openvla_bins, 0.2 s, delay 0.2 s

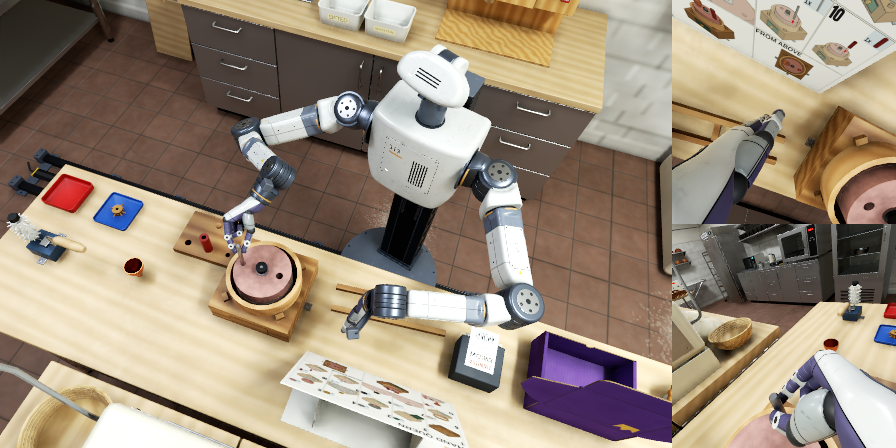R -254 63 1183, 0 99 14, -100 0 -4, 2, tips 15 34 124, 16 56 125, 7 45 62, -10 43 56, -22 41 51. L 4 190 1172, -67 -33 66, -27 -73 -63, 29, tips 56 -104 74, 27 -144 97, 5 -153 102, -18 -145 97, -39 -123 85. Base. Camera 2134, 4 -52 -85

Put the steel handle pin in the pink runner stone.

128 128 129 128 128 128 0 128 128 128 128 128 128 128 128 128 128 128 128 128 128 128 128 128 128 128 128 128 77 128 128 128 128 128 128 128 128 128 128 128 128 128 128 128 128 128 128
